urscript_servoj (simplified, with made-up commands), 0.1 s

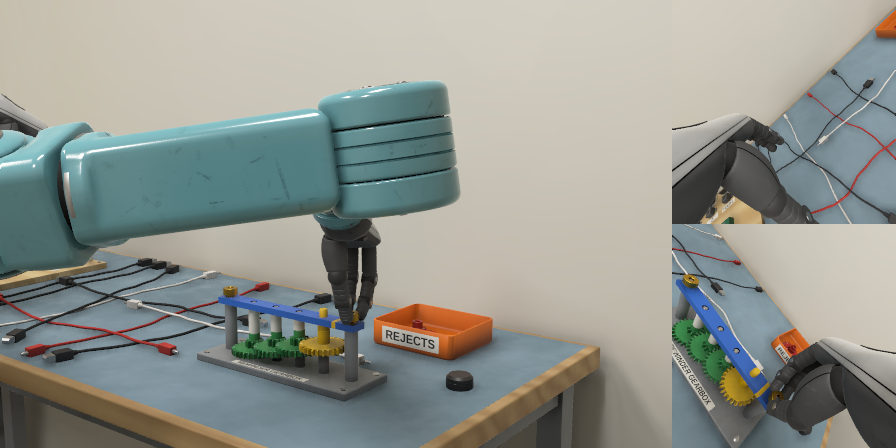R joints 120 62 -109 119 68 -57 50, 532 -243 96, 1 0 -100, 97 25 1, 7, tips 15 36 124, 24 58 124, 7 58 125. L joints 78 63 -33 129 72 -105 51, 459 292 205, 0 0 -100, -100 0 0, 96, tips 15 12 123, 21 -106 124, 4 -106 125. Torso joints 226. Base. Camera -269 -860 375, 77 61 -17, 62 -78 -1
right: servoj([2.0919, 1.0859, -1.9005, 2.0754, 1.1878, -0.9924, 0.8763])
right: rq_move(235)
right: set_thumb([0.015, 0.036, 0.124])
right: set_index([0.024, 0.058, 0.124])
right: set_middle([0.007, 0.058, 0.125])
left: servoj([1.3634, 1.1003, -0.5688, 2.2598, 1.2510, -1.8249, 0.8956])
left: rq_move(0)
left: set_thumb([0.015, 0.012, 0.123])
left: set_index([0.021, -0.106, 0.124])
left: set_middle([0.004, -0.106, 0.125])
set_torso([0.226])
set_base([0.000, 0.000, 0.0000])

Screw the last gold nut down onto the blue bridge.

right: servoj([2.0910, 1.0549, -1.8885, 2.1013, 1.1182, -1.0896, 1.0708])
right: rq_move(255)
right: set_thumb([0.018, 0.059, 0.115])
right: set_index([0.022, 0.048, 0.121])
right: set_middle([0.006, 0.047, 0.120])
left: servoj([1.3641, 1.1015, -0.5667, 2.2601, 1.2534, -1.8252, 0.8955])
set_base([0.000, 0.000, 0.0003])
